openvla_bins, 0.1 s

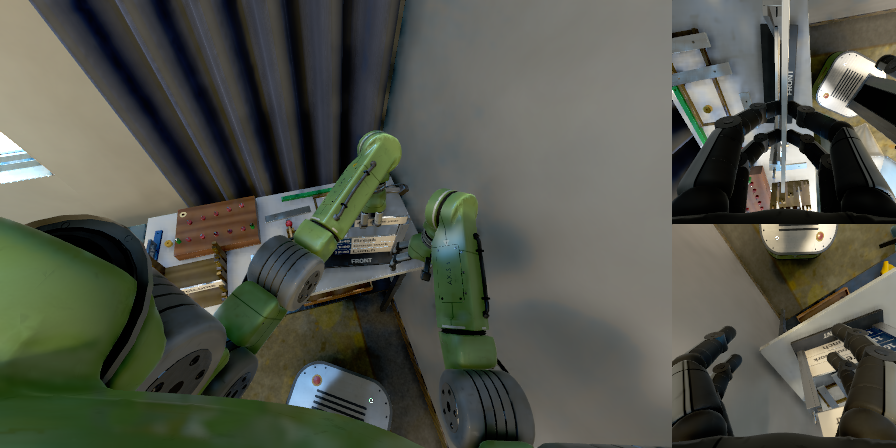R 215 115 714, 0 55 84, -95 -26 17, 104, tips 18 -60 147, 18 60 146, -18 60 146, -18 -60 146. L 90 -12 773, 1 54 84, 7 84 -54, 0, tips 19 8 146, 18 -8 146, -18 -8 146, -18 8 146. Base. Camera 894, 0 -54 -84

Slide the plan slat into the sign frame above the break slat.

128 128 128 128 128 128 211 128 128 128 128 128 128 128 128 128 128 128 128 128 125 129 128 131 127 0 128 128 128 128 128 128 128 128 128 128 128 128 128 128 128
